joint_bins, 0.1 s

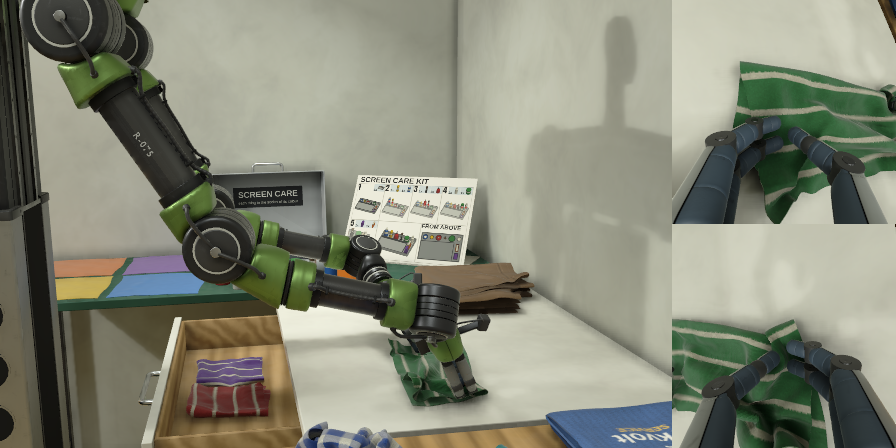R joints 5 24 53 63 -72 58, 675 -140 822, 39 27 -88, 3 -96 -28, 7, tips 0 -13 145, 12 11 147, -12 10 145. L joints 0 19 57 66 -71 45, 659 81 822, 50 -34 -79, -24 -94 25, 6, tips 0 13 146, 12 -12 146, -12 -7 144. Torso joints 699. Base. Camera 292 -1324 1326, 14 98 -17, 99 -14 -2

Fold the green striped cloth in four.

128 127 130 128 127 129 37 128 128 128 128 128 128 128 128 128 128 127 130 128 128 129 28 128 128 128 128 128 128 128 127 128 128 128 128 128
